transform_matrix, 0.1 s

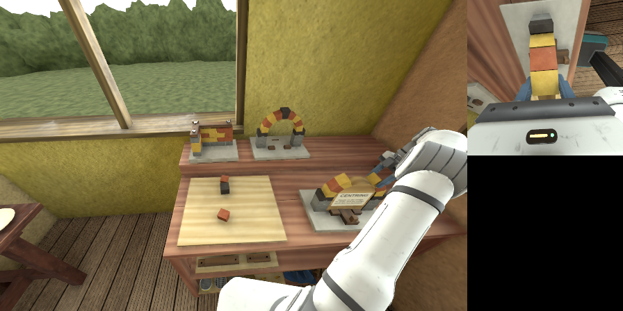R 564 -379 223, -6 34 -94, -99 -17 0, 48. Base. Head 8 39. Camera 8 161 753, 77 10 -63, 13 -99 0
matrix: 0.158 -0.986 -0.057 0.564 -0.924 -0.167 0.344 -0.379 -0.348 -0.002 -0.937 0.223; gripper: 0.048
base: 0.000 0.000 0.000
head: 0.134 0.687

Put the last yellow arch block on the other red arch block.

gripper: 0.063
